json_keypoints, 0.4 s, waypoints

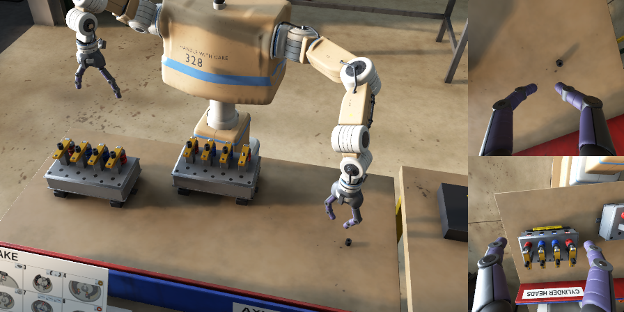R 324 -305 299, 0 0 -100, 0 100 0, 126, tips 0 -74 146, 0 74 147. L 427 526 107, 0 -1 -100, 38 93 -1, 29, tips 0 23 146, 0 -23 146. Base. Camera 1322 510 1142, -69 -24 -68, -34 94 1
{"right": {"points": [324.6, -304.6, 419.0, 324.4, -377.8, 299.1, 324.4, -231.7, 299.0], "thumb": [0.0, -74.4, 146.1], "index": [0.0, 73.7, 146.7]}, "left": {"points": [427.6, 527.7, 227.3, 436.4, 549.0, 107.0, 418.0, 503.4, 107.7], "thumb": [0.0, 23.2, 146.3], "index": [0.0, -22.6, 146.4]}, "base": [0.0, 0.0, 0.000]}

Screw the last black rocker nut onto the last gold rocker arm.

{"right": {"index": [0.0, 73.6, 146.8]}, "left": {"points": [421.8, 569.1, 190.7, 426.2, 593.0, 70.6, 418.6, 543.8, 70.8], "thumb": [0.0, 23.3, 146.3], "index": [0.0, -23.2, 147.2]}, "base": [0.0, 0.1, 0.000]}
